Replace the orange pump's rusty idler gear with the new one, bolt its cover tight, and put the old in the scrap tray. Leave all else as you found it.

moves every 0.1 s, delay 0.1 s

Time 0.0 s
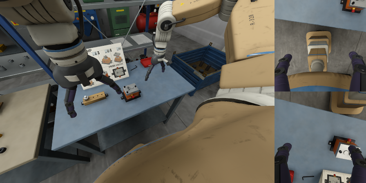C551 R528598364500600500418500442126t500426646i500574647e568506334 L468562288500600500581500558126t500575646i500426647e439483236 E465550

R500498498 L500499498
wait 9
R500498499
R504496500501501500500
R510494503501503500500
R517491505501505501500
R523488507502506502500e517495493
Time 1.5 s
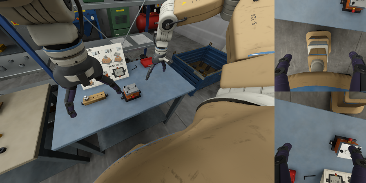C551 R531597366500600501417500445126t500426646i500574647e572506333 L468562288500600500581500558126t500575646i500426647e439483236 E465550

R528486508502507502500e520493490
R533486506502509502500e523495488
R537487504502511503500e528499486
R537489501501511505500e531503485
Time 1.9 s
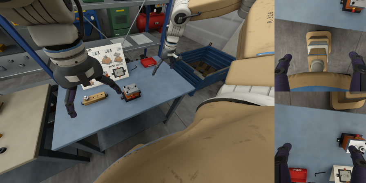C551 R546591370495600504410497457126t500426646i500574647e584503327 L468562288500600499581500558126t500575646i500426647e439483236 E465550

R538493497499511507500e534507484
R534499493498511508500e533511484
R528504489497510509500e531516485
R521510485495508511500e530522486
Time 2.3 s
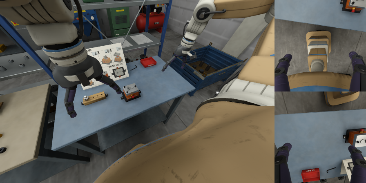C551 R560591369484599503405486471126t500426646i500574647e600509319 L468562288500600500581500558126t500575646i500426647e438483236 E465550

R511515482494506513500e527528488
R500518481494504514500 L499499498
R490520482494502514500
R480519483494499514500e510536500
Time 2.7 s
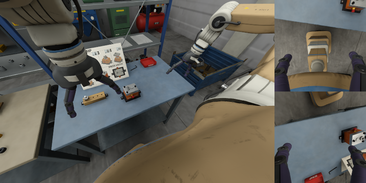C551 R562598362464593497409464481126t500426646i500574647e610523314 L467562288500600500581500558126t500575646i500426647e438483236 E465550

R471517484495496515500e503537504
R464515485495494515500e498539509
R459511486496492513500
R454506486497490512500
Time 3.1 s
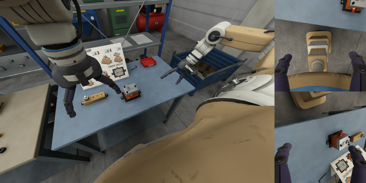C551 R548606356445582486420443479126t500426646i500574647e610538318 L467562288500600500581500558126t500575646i500426647e438483236 E465550

R455502486498489510500e484524517
R456498487499488509500e481515518
R459494488501488508500e480513518
R464493489501488506500e478510517
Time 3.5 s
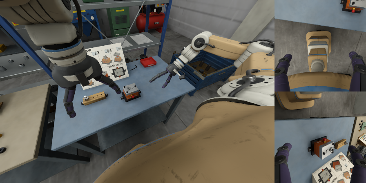C551 R528606350437573473435432468126t500426646i500574647e602547325 L467562288500600500581500558126t500575646i500426647e438483236 E465550

R469493489501489504500e479505515
R473492491502490503500e481500513
R478493492503491502500e483499512
R482493493503493502500e486499510
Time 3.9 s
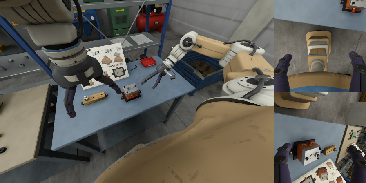C551 R515604346438570464445429456126t500426646i500574647e594547331 L468562288500600499581500558126t500575646i500426647e439483236 E465550

R488494494502495501500e489499508
R492495496501497500500e491499506
R496497497
hold
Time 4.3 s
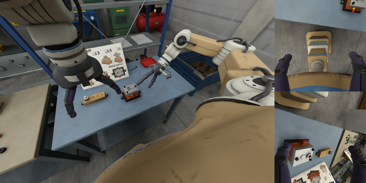C551 R510602345440570462449430451126t500426646i500574647e591547333 L468562288500600499581500558126t500575646i500426647e439483236 E465550

hold
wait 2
R500498498
R500497497
hold
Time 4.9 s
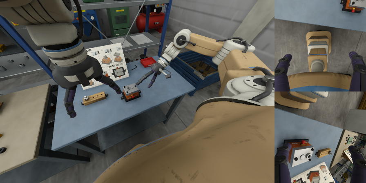C551 R510602344440570462449429451126t500426646i500574647e591547333 L468562288500600500581500558126t500575646i500426647e439483236 E465550

R500498497
hold
hold
R503498497505496498500t500508500i500492500 L488500495500490500500
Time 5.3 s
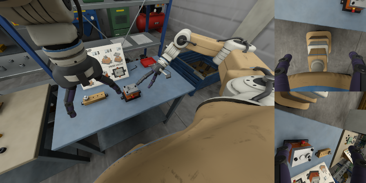C551 R510602344440571462449430450126t500426646i500573647e592547332 L467562288500600499580500560126t500575646i500426647e438483236 E465550

R508499496511493495500t500512500i500488500 L475502493500480500500
R511499494515490491500t500511500i500489500e499488501 L463503491501471500500
R514498494518488489500t500509499i500490499e498485504 L457503489501465500500
R515498494518487488500t500506500i500489500e496485503 L455503488500463500500
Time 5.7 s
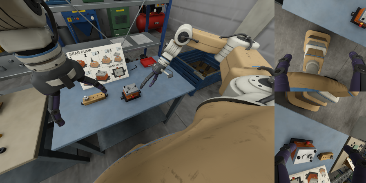C551 R515602343453584471450448431105t500439646i500560647e592543333 L453563285501600500551499586126t500575646i500426647e424484234 E465550

R516499493517486487500t500505500i500489500e493484505 L455503488500462501500
R516500494516485486500t500506500i500488500e489483506 L455504489500462501500
R515500494515485485500t500507500i500489497e486480507 L456504489500463500500e476506487
R515500494514484485500t500508500i500489493e483475507 L455503489499463500500e479503485
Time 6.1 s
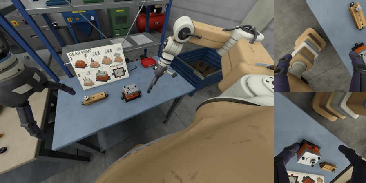C551 R523603341477596486460477411083t500447646i500546646e589535335 L433566280501600500495500600126t500575646i500426647e410486228 E465550

R514499494513484485500t500508500i500488487e481471506 L455502488500463500500e479503487
R513499495511487486500t500508498i500488486e480474505 L455504488500462501500e479505487
R510499496507490489500t500508495i500489491e483481504 L455504489500462501500e484503487
R506499497504494494500t500508492i500489496e489489502 L455504489500462500500e484504488
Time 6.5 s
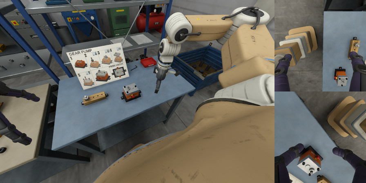C551 R529604340498600499477499403057t500457644i500531632e582524337 L413568276500600500440500580126t500575646i500426647e401488222 E465550

Rt500509489i500490499 L457503490500464500500
Rt500511488 L463503491500469501500
Rt500509492i500494499 L472502492500477501500
Rt500507496i500495500 L485501494500487501500
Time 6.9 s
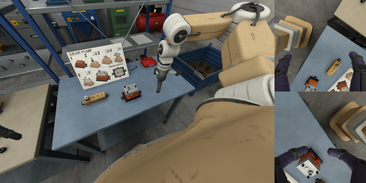C551 R530604340499600500479500402035t500470631i500521631e581523337 L397569273501600500410500544126t500575646i500426647e394491217 E465550

Rt500505499 L496499497
Rt500505500i500498500
Rt500509500
Rt500506500
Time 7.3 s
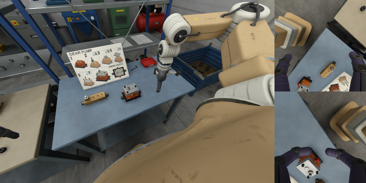C551 R530604340499600500479500402024t500477630i500518631e581523337 L396569272500600500409500541126t500575646i500426647e394491217 E465550

Rt500504500
Rt500499499i500498499
Rt500502498i500492497 L500498497
Rt500501499i500497499
Rt500505499i500494498
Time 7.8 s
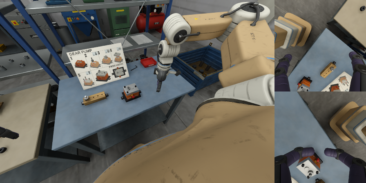C551 R530604340499600500479500402015t500481629i500513629e581523337 L396569272500600500409500542126t500575646i500426647e394491217 E465550

Rt500501502i500504502
hold
B499499502
Rt500499500 B498495509
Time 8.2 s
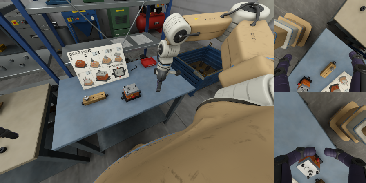C551 R530604340499600500479500402017t500483630i500516631e582523337 L396569272500600500409500542126t500575646i500426647e394491217 E465550

B496488519
Ri500501500 B493482528
B491477537
B490472546
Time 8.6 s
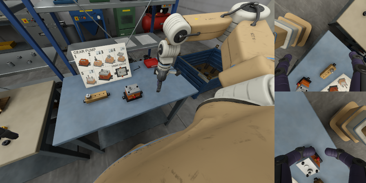C551 R530604340499600500479500402019t500482630i500517631e582523335 L396569272500600500409500542126t500575646i500426647e392491218 E465550

B488467554
B487461562
R502499499 B486458566
B485456571
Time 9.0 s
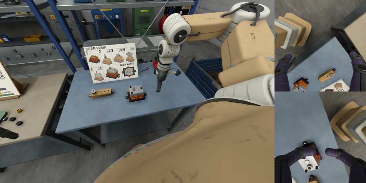C551 R530604340499600500479500402019t500482630i500517631e582523337 L396569272500600500409500542126t500575646i500426647e394491217 E465550

B484453576
B484452577
B483450580
B484450579
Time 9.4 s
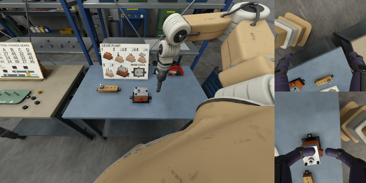C551 R530604340499600500479500402019t500482630i500517631e581523337 L396569272500600500409500542126t500575646i500426647e394491217 E465550

B484451577
B484453575
B486457569
B487460564
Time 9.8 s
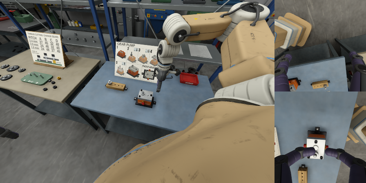C551 R530604340499600500479500402019t500482630i500517631e581523337 L396569272500600500409499542126t500575646i500426647e393491217 E465550

B487463559
B488467554
B490472545
B491477537
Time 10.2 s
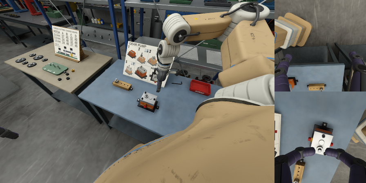C551 R530604340499600500479500402019t500482630i500517631e581523337 L396569272500600500409500542126t500575646i500426647e393491217 E465550

B494484527
B496490516
L498500498 B498495507
hold
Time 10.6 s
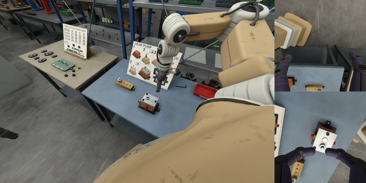C551 R529604340499600500479500402019t500482630i500517631e581523337 L395569272500600500409500542126t500575646i500426647e393491216 E465550

hold
hold
E499500
E483495
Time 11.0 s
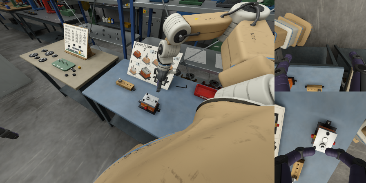C551 R530604340499600500479500402019t500482630i500517631e581523337 L396569272500600500409500542126t500575646i500426647e394491217 E465550

E455486
E422476
E398469
E393467
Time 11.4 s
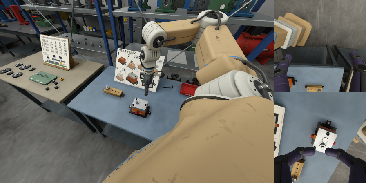C546 R499606343499600500506500400019t500482630i500517631e549525354 L388571241500600500401500515126t500575646i500426647e401493187 E449545

E409472
E441482
hold
hold
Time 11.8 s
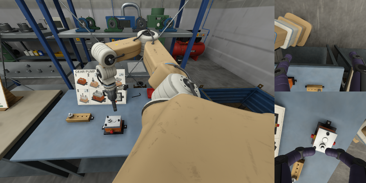C540 R462608336499600500537500407019t500482630i500517631e507527362 L389573205500600500401500484126t500575646i500426647e418495158 E431540

hold
hold
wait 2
R508504510e508500501
R515511522e520501504
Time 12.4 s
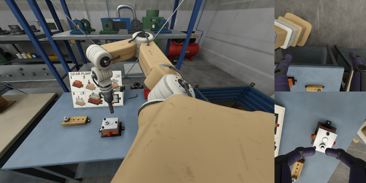C540 R462608337499600500538500408019t500482630i500518631e508528363 L390573204500600500402500483126t500575646i500426647e419495157 E430540

R521516532e529508506
R525520539e533515506
R527522543e532520504
R527522544501501500500
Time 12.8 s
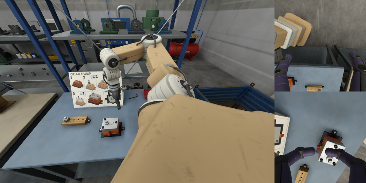C540 R472618354499600499538499408019t500482630i500518631e522534365 L389573204500600500402500483126t500575646i500426647e419495157 E430540

R526520544
R525518545
R523517546
R521517548502500499500
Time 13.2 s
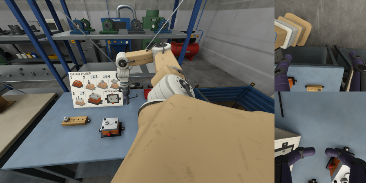C540 R482626372499600499537499407019t500482630i500518631e532541365 L389573204500600500402500483126t500575646i500426647e419495157 E430540

R517516549
R514518550
R508520549501501500500e470508503
R502522548e457515501
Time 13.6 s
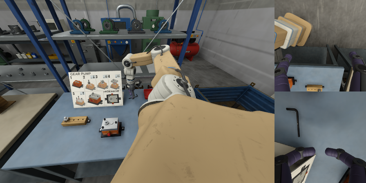C540 R489635394500600499537499407019t500482630i500518631e525543366 L389573204500600500402500483126t500575646i500426647e419495157 E430540

R498520540e453520497
R497516530
R497508515
R498501503
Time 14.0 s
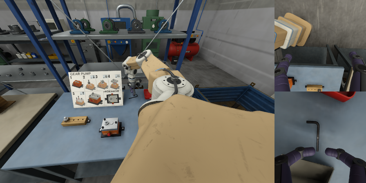C540 R489643410501600499536498407019t500482630i500518631e509550364 L389573203500600500402500483126t500575646i500426647e419495156 E430540

hold
hold
hold
hold
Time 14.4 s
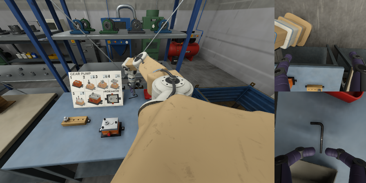C540 R488644411500600499536499407019t500482630i500518631e508550364 L389573203500600500402500483126t500575646i500426647e419495156 E430540

R499498497
hold
hold
hold
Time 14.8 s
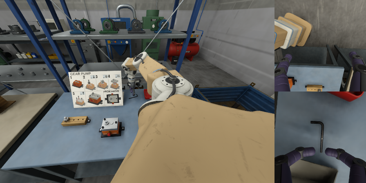C540 R488644411500600500536500407019t500482630i500518631e508550364 L389573203500600500402500483126t500575646i500426647e419495156 E430540

R501503497
R501510496
R501515495
R501517495501501501500
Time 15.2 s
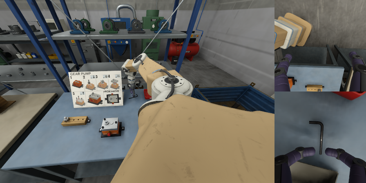C540 R488648410500600500536499407019t500482630i500518631e507553364 L389573203500600500402500483126t500575646i500426647e419495156 E430540

R501516496
R502512497
R501506498500500500500
R500500498
